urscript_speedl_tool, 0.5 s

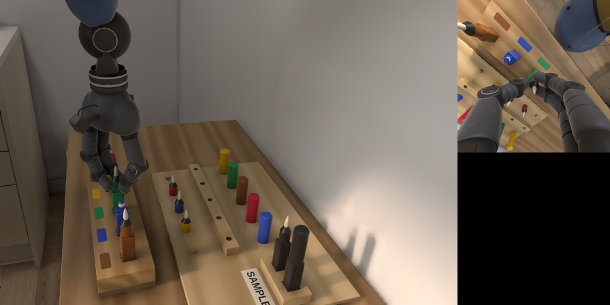R -182 405 621, 0 100 0, -87 0 49, 4, tips 0 -18 177, 15 8 176, -15 10 177. Camera 517, 3 47 88, 100 -6 0

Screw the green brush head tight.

speedl(in_tool([0.001, -0.001, 0.001, 0.00, 0.00, 0.35]), a=5)
rq_move(255)
set_thumb([0.000, 0.020, -0.009])
set_index([0.000, -0.006, -0.005])
set_middle([0.000, -0.011, -0.005])
